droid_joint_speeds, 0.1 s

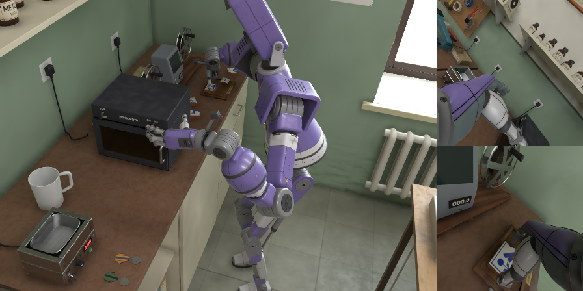R joints -39 52 46 118 32 -95 104, 176 -574 56, 0 6 -100, -26 -96 -6, 51, tips 15 1 124, 15 92 125, 6 43 74, -10 41 65. L joints 31 47 29 125 88 -70 77, 436 256 421, 27 -95 -17, -95 -29 11, 96, tips 15 12 123, 21 -106 124, 4 -106 125, -13 -107 122. Torso joints 495. Base. Camera 470 1321 1205, -14 -76 -63, -99 15 4

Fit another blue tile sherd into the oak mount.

[-0.16, 0.00, 0.43, 0.24, 0.19, 0.16, -0.46, 0.46, 0.000, 0.000, 0.000, 0.000, 0.000, 0.000, 0.000, 0.000, 0.000, 0.000, 0.000, 0.000, -0.04, -0.02, 0.00, 0.00, -0.01, 0.00, -0.02, 0.00, 0.000, 0.000, 0.000, 0.000, 0.000, 0.000, 0.000, 0.000, 0.000, 0.000, 0.000, 0.000, 0.008, 0.000, 0.000, 0.00]
